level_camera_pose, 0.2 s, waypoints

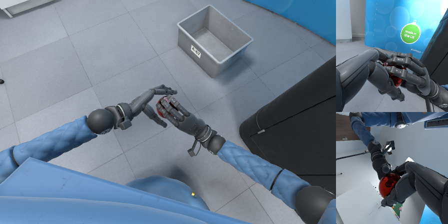R -2 532 220, -64 11 76, -38 -91 -19, 73, tips 17 0 125, 28 91 126, 6 90 125, -16 88 121. L 0 531 218, 80 59 -10, -24 16 -96, 96, tips 17 12 122, 29 -106 123, 6 -107 124, -18 -107 121. Head 15 69. Camera 969, 0 93 36, 100 0 0
R500633305436511576462409481073t500500500i500500500m500500500r500500500 L500633305580559490476516404096t500500500i500500500m500500500r500500500 E500500

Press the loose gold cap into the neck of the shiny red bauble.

R500633305436511576462409481059t500514501i501496501m499488499 Lt500496501m500501500r500501500 E499500
